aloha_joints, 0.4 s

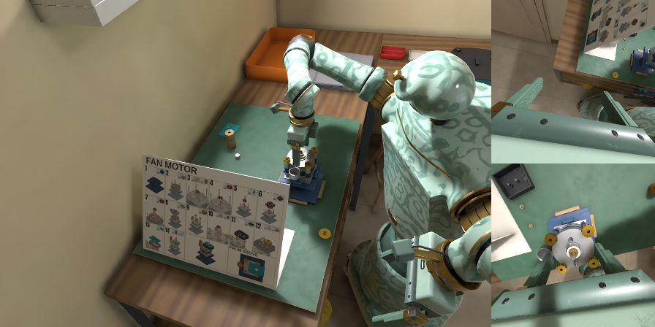R joints 128 42 -90 121 -106 115 74, 418 -151 1001, 0 0 -100, -53 -85 0, 78. L joints 140 83 -75 122 -108 124 -25, 401 340 1135, 43 -26 -86, -50 -87 1, 110. Torso joints 202. Base. Camera 617 565 1728, -3 -70 -72, -98 15 -11
[2.446, 1.452, -1.302, 2.123, -1.882, 2.163, -0.444, 1.00, 2.231, 0.733, -1.573, 2.120, -1.845, 2.014, 1.295, 0.71, 0.202, 0.000, 0.000, 0.000]

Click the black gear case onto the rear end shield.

[2.445, 1.451, -1.303, 2.123, -1.882, 2.161, -0.444, 1.00, 2.312, 0.701, -1.580, 1.985, -1.822, 2.094, 1.161, 0.71, 0.203, 0.000, 0.000, 0.000]
